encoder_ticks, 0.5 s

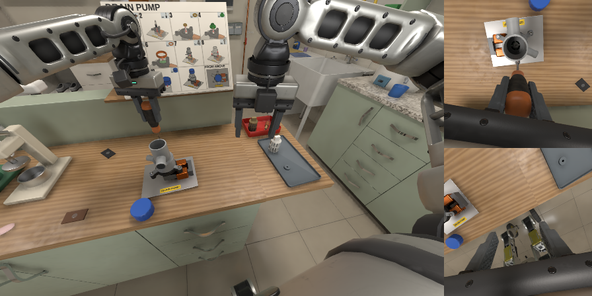R joints 110 54 -88 121 109 -99 92, 352 -197 252, 0 0 -100, -40 -91 0, 68. L joints 101 5 -92 52 -80 98 23, 546 38 229, -3 2 -100, 40 92 0, 29. Torso joints 451. Base. Head -20 44. Camera 117 -28 468, 68 -25 -69, -34 -94 0
3294,2667,1043,3420,3287,921,3092,68,3200,2108,1006,2638,1134,3166,2314,29,451,0,0,2048,1820,2548

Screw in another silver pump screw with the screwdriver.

3294,2666,1043,3419,3287,921,3092,68,3190,2118,1025,2667,1095,3165,1557,0,451,0,0,2048,1821,2547
